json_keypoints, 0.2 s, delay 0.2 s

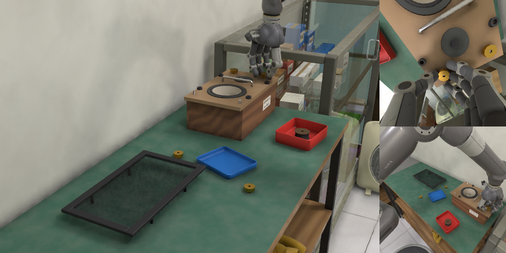R 522 -455 149, 5 -5 -100, 68 -73 7, 23, tips 0 -22 176, 30 17 177, 0 25 178, -30 15 177. Base. Camera 378 1218 683, 22 -88 -41, -97 -24 -1
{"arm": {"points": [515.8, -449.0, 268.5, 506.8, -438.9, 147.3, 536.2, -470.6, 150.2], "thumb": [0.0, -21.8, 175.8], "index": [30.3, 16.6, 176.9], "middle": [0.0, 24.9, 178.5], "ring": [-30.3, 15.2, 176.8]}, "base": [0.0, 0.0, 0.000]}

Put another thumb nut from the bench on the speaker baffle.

{"arm": {"points": [525.3, -444.9, 268.3, 526.2, -438.9, 147.6, 523.2, -467.6, 149.6], "thumb": [0.0, -16.4, 174.1], "index": [30.3, 16.9, 176.9], "middle": [0.0, 13.6, 175.0], "ring": [-30.3, 15.1, 176.9]}}
